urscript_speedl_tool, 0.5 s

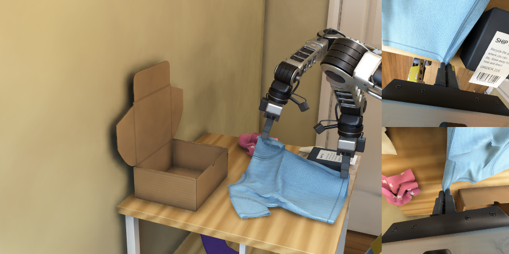R 233 516 1358, -25 97 7, -26 0 -97, 3. L 446 581 1212, 0 100 -1, 41 1 91, 3. Base. Camera 652, 0 34 94, 100 0 0

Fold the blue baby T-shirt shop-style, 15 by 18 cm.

speedl(in_tool([0.017, 0.007, 0.068, 0.00, 0.00, 0.00]), a=5) # right
rq_move(252) # right
speedl(in_tool([-0.001, 0.023, 0.040, 0.00, 0.00, 0.00]), a=5) # left
rq_move(253) # left
set_base([0.000, 0.000, 0.000])
